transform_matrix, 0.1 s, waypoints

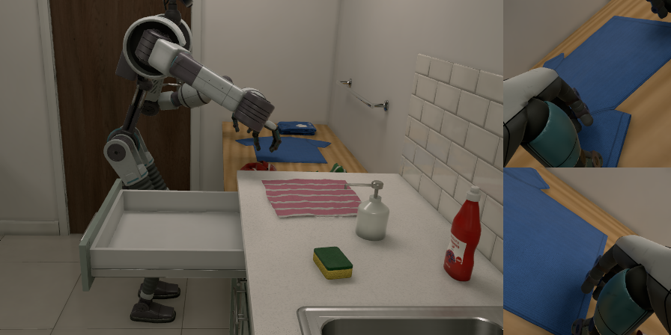R 518 17 865, 0 0 -100, 100 1 0, 40, tips 22 28 153, 30 88 154, 6 88 154. L 426 314 871, 1 -1 -100, -98 21 -1, 40, tips 22 -28 153, 30 -88 154, 6 -88 154. Base. Camera 317 -2087 1503, 6 94 -33, 100 -5 5
right matrix: -0.007 1.000 -0.001 0.518 1.000 0.007 -0.004 0.017 -0.004 -0.001 -1.000 0.865; gripper: 0.040; thumb: 0.022 0.028 0.153; index: 0.030 0.088 0.154; middle: 0.006 0.088 0.154
left matrix: -0.213 -0.977 0.011 0.426 -0.977 0.213 -0.008 0.314 0.005 -0.012 -1.000 0.871; gripper: 0.040; thumb: 0.022 -0.028 0.153; index: 0.030 -0.088 0.154; middle: 0.006 -0.088 0.154
base: 0.000 0.000 0.000

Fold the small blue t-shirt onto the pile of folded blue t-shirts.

right matrix: -0.007 1.000 -0.002 0.518 1.000 0.007 -0.004 0.016 -0.004 -0.002 -1.000 0.858; gripper: 0.039; thumb: 0.022 0.027 0.153; middle: 0.006 0.087 0.154
left matrix: -0.213 -0.977 0.011 0.426 -0.977 0.213 -0.008 0.314 0.005 -0.012 -1.000 0.864; thumb: 0.022 -0.027 0.153
base: -0.001 0.000 0.000
